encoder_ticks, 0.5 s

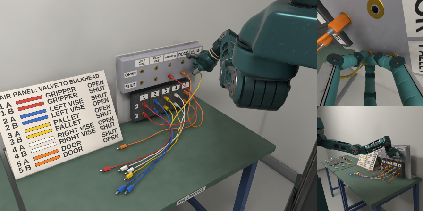R joints 67 64 43 35 -100 14, 450 -593 221, 61 -50 -61, -14 -83 54, 0, tips 0 -12 150, -1 -1 145, -11 6 151. Torso joints 701. Base. Camera -2 603 739, 41 -76 -50, -87 -50 5
2816,2773,2541,2450,914,2213,0,0,-12,150,-1,-1,145,-11,6,151,701,0,0,2048

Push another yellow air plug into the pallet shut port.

2802,2831,2400,2444,991,2172,19,0,10,136,-18,-10,130,19,-11,126,701,0,0,2048
